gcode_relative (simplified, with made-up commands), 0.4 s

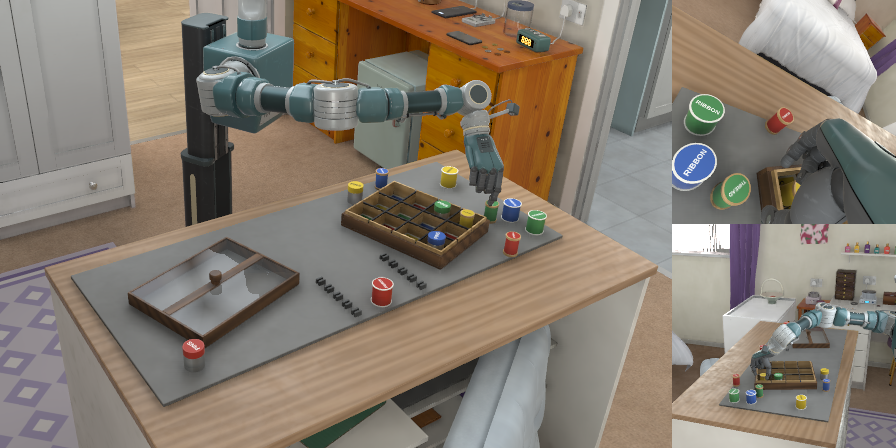R 721 -48 1039, 0 -1 -100, 68 -73 0, 28, tips 15 17 124, 15 77 125, 6 43 74, -10 40 66, -22 39 60. Base. Camera 1087 -1646 1913, -36 78 -52, 90 44 4

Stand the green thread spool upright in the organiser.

G91 G1 X10.8 Y27.1 Z-4.2 A0.0 B-0.1 C4.3 S27.9
